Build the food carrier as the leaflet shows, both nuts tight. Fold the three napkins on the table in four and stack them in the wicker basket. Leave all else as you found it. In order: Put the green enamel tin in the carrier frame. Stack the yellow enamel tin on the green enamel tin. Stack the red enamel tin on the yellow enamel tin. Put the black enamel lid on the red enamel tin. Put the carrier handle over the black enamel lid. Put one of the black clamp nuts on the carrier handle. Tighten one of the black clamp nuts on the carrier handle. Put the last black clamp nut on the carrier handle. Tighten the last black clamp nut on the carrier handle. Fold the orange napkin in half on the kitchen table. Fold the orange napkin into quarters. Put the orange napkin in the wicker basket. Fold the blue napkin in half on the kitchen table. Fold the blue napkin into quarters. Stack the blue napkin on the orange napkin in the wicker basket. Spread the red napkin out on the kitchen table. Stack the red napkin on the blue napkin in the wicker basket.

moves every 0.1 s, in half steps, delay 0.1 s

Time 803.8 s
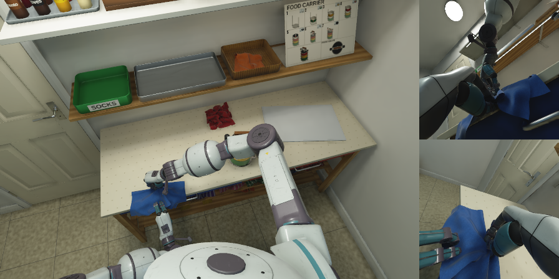C555 R421802386497600501405497532000t519557650i530566653m506566654e548694380 L426812363459538583517593466000t521454654i530434656m506435655e369755261

Lt502478492i499516494m501508496
Lt503468487i498522491m501511494
hold
hold
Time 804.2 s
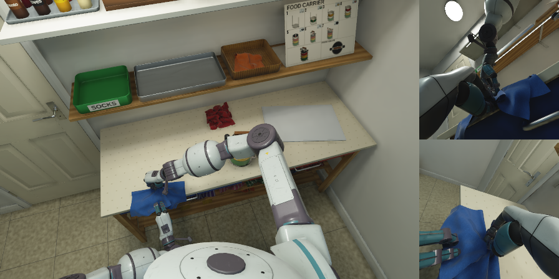C555 R421802386497600501405497532000t519557650i530566653m506566654e548694380 L426812363459538583517593466000t521454655i533438655m506438655e369755261

hold
Li494516493
hold
hold
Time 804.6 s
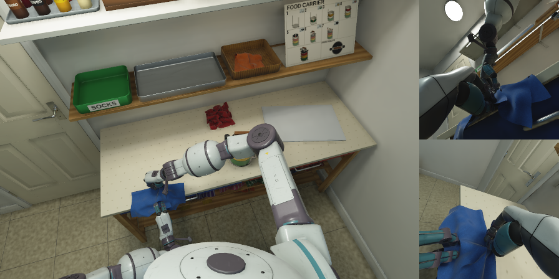C555 R421802386497600501405497532000t519557650i530566653m506566654e548694380 L426812363459538583517593466000t520453654i535441654m506438655e369755261

Li493513494
hold
R500498500 L500498500i494514493
L499494498i499518492
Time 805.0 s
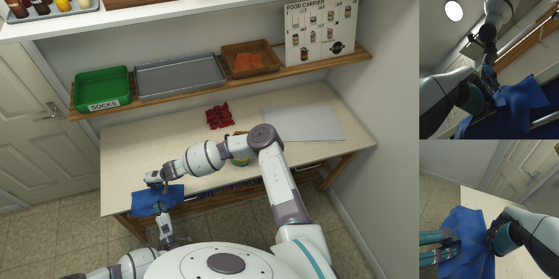C555 R421802386497600501405497532000t519557650i530566653m506566654e548694380 L426812363459538583517593466000t515452654i528439654m505436656e369755261

R499496503 L501488497
R499494503 L501484496i496513494
R499490503 L501482497e492488503
R501490502 L499482498
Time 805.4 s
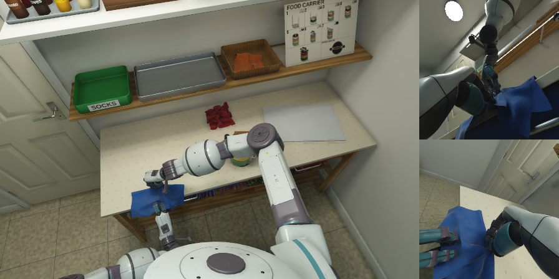C555 R421801386497600501405497532000t519557650i530566653m506566653e548693380 L426809363459538583517593466000t516452654i533444653m505435656e368755260

R499490503500498500500 L500480500i495511495
R499494503 L500482500497500499500
R497490503501496502500 L499480503i494509496
R498488505e494480502 L497480503
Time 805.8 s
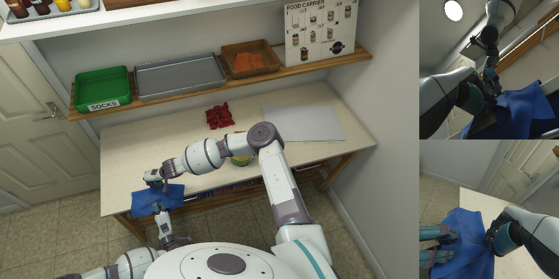C555 R421799387497600501405497531000t519557650i530566653m506566653e548691380 L426805363460539583517592465000t516452654i535445652m505435656e366752260

R498488505500498500500e492478503 L499482503497500499500i495511495
R498488505499498498500 L498482505i498514494
R497492503 L499484504
R497490503500498500500 L498486505500500500500
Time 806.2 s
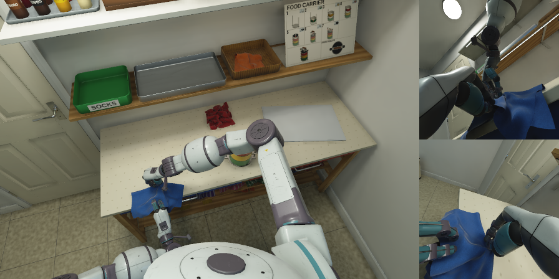C555 R421797388497600501404497529000t519557650i530566653m506566653e547687381 L426801363460540582518592464000t514452653i531443653m505434656e365750260

hold
Li496511495
hold
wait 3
R499492503 L501490502497500499500
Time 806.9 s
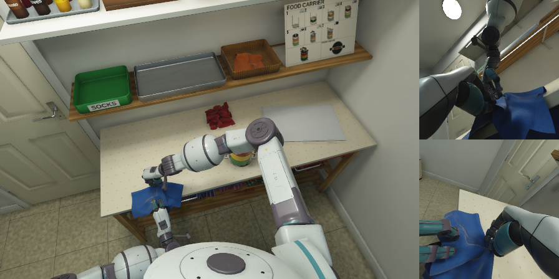C555 R420796388497600501404497528000t519557650i530566653m506566653e547686381 L426800364460540582518592464000t515451653i533445652m505434656e364750260

R498482505501498502500 L499480504495502498500e488482502
R498468507501498504500 L496466508495502498500e482474504
R498462507501498504500 L496460508493502498500
R497460510 L496456508492500496500
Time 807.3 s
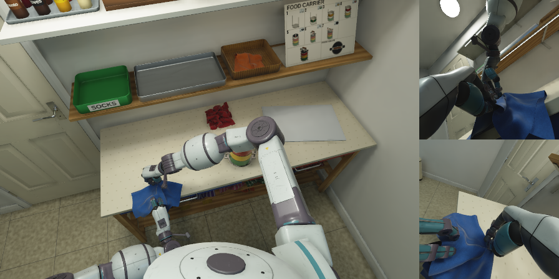C555 R420793389496600501404496527000t519557650i530566653m506566653e547683381 L426797365461542582518591462000t515451653i533445652m505434656e362747260

R497458510501498502500 L495454510492500496500
R497458510499498504500e504464501 L495454510492502496500
R497460510499498504500 L495454510492502496500
R497458510501496504500 L497454510492502496500e482470504
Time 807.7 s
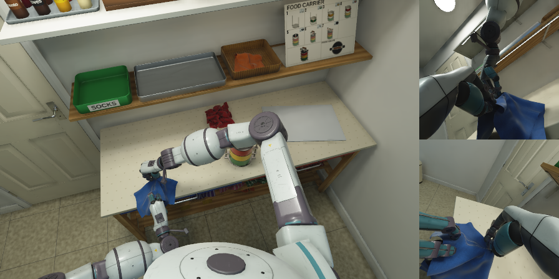C555 R419783391493600502404493526000t519557650i530566653m506566653e549677381 L425787367463548579520587456000t515451653i533445652m505434656e358741259

R499458509 L497456510493502498500e482472504
R499458509501498502500 L497456510493502498500e484472502
R497458510499498504500 L497456510492500496500e485474501
R497458510499498504500 L495454510492500496500e485472501
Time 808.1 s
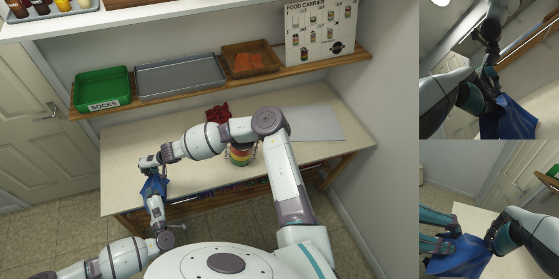C555 R419775393491600502403491524000t519557650i530566653m506564653e550670381 L424778369465554577522584451000t515451653i533445652m505434656e354735259

R497460510501498504500 L495454510492502496500e485474499
R496460508501498504500m500496498 L497454510494502496500e485474501
R496462508501498504500 L496458508492502496500
R496464508501498502500 L496462508
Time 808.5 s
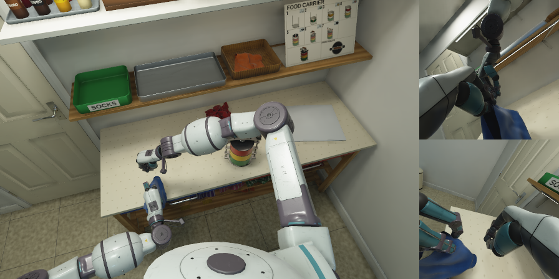C555 R418766394488599503403488522000t519557650i530566653m506564653e551664381 L424769370467559574524581446000t515451653i533445652m505434656e351730260

R499478504i499486494 L499474504496500499500
R499488503t504512495i499488495m501496498 L499486503497500499500
Rt503505498i500493498m500499500 L499494503
Rt502497501i500498500m500501501
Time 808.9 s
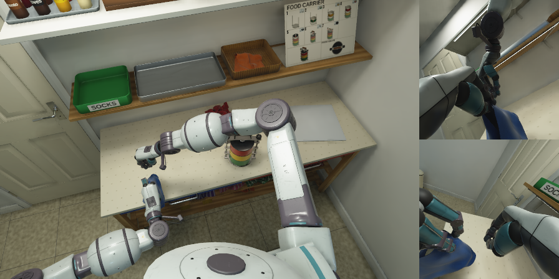C555 R417760396487599503403487521000t519557650i530566653m506564653e552660380 L423763371468562572525579444000t515451653i533445652m505434656e350727260

R500500500501498502500t501492502i500502501m499503502
hold
R500500500500500500500t501494501i500502500
Rt501502499i500498499m500499499
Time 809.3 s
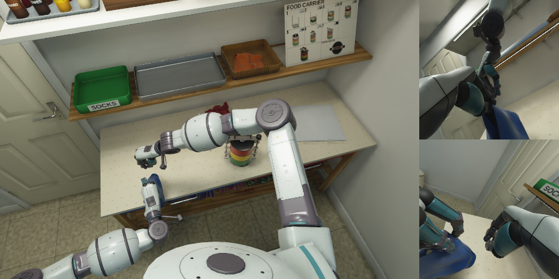C555 R417760396486599503403486521000t520551651i530568655m505567655e552661380 L423763372468562572525579444000t515451653i533445652m505434656e350727260

Rt502513495i500491496m501496497
Rt503522492i499485494m501493496
Rt500494502i500501501m500499501
Rt500494503i500500502
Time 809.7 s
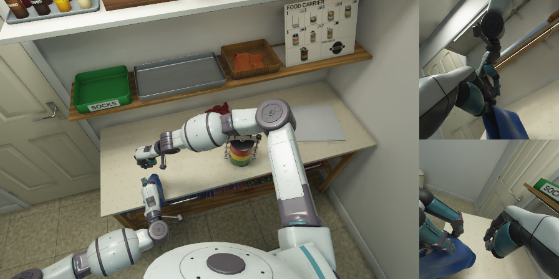C555 R417760396487599503403486521000t521554650i531566653m506564653e552660380 L423763372468562572525579444000t515451653i533445652m505434656e350727260

hold
Rt500494501i500505500m500506500
R502504499497498499500t500492501i500511501m500509500
R503506501496496499500t500490500i499512500m500512500e496496499
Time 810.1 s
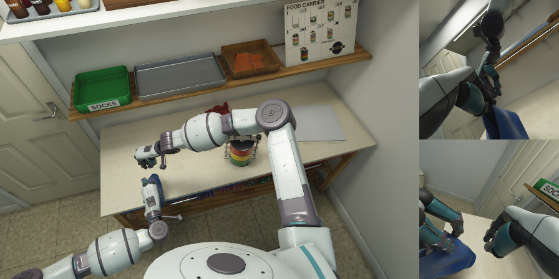C555 R417760396487599503403486521000t520548653i531566655m505566654e552660380 L423763372468562572525579444000t515451653i533445652m505434656e350727260

R503510501493492498500t501489501i499512500m500512501e498508501
R503512501490490497500t501489500i499510499m500512500e501522502
R503512501490488497500t501489500i500510499m500511500e508542505
R503510501491488499500t500489500i500510500m500511500e515556505
